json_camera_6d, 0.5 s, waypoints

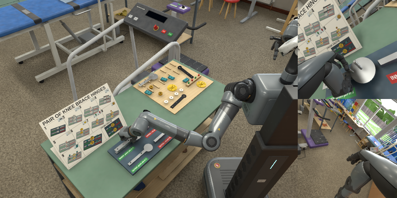R 818 -299 1527, 1 72 69, 34 -66 68, 96, tips 17 -13 122, 29 106 123, 6 107 125, -18 107 121. L -112 233 1332, 5 72 69, 83 35 -43, 7, tips 17 -29 108, 25 -61 109, 6 -44 64, -14 -42 57. Base. Camera 1142, 0 -72 -70
{"right": {"position": [0.818, -0.299, 1.527], "rotation": [-0.942, -0.230, 0.245, 0.336, -0.655, 0.677], "gripper": 0.096, "thumb": [0.017, -0.013, 0.122], "index": [0.029, 0.106, 0.123], "middle": [0.006, 0.107, 0.125], "ring": [-0.018, 0.107, 0.121]}, "left": {"position": [-0.112, 0.233, 1.332], "rotation": [0.550, -0.599, 0.582, 0.833, 0.349, -0.428], "gripper": 0.007, "thumb": [0.017, -0.029, 0.108], "index": [0.025, -0.061, 0.109], "middle": [0.006, -0.044, 0.064], "ring": [-0.014, -0.042, 0.057]}, "base": [0.000, 0.000, 0.000]}

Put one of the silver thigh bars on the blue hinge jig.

{"right": {"position": [0.819, -0.299, 1.527], "rotation": [-0.942, -0.230, 0.245, 0.336, -0.655, 0.677], "gripper": 0.096, "thumb": [0.017, -0.013, 0.122], "index": [0.029, 0.106, 0.124], "middle": [0.006, 0.107, 0.125], "ring": [-0.018, 0.107, 0.121]}, "left": {"position": [-0.112, 0.239, 1.338], "rotation": [0.546, -0.601, 0.584, 0.836, 0.346, -0.425], "gripper": 0.000, "thumb": [0.021, -0.050, 0.097], "index": [0.024, -0.041, 0.095], "middle": [0.006, -0.045, 0.065], "ring": [-0.013, -0.042, 0.057]}, "base": [0.000, 0.000, 0.000]}
